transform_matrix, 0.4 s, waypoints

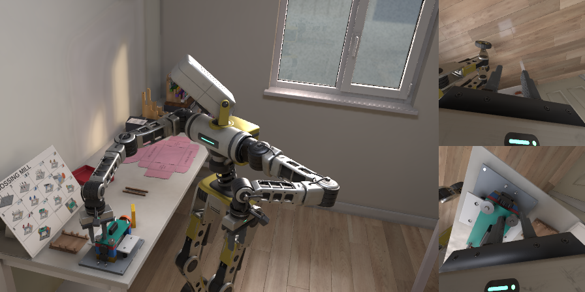R 581 -79 111, -1 0 -100, 97 -25 -1, 33. L 330 370 229, 0 -2 -100, 100 0 0, 40. Base. Camera 1121 989 1072, -66 -61 -44, -70 72 6
right matrix: 0.250 0.968 -0.012 0.581 0.968 -0.250 -0.004 -0.079 -0.007 -0.011 -1.000 0.111; gripper: 0.033
left matrix: -0.002 1.000 -0.002 0.330 1.000 0.002 -0.015 0.370 -0.015 -0.002 -1.000 0.229; gripper: 0.040
base: 0.000 0.000 0.000

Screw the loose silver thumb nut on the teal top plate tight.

right matrix: -0.591 0.807 -0.007 0.581 0.807 0.591 -0.007 -0.079 -0.001 -0.010 -1.000 0.111
left matrix: -0.002 1.000 -0.002 0.331 1.000 0.002 -0.015 0.370 -0.015 -0.002 -1.000 0.229
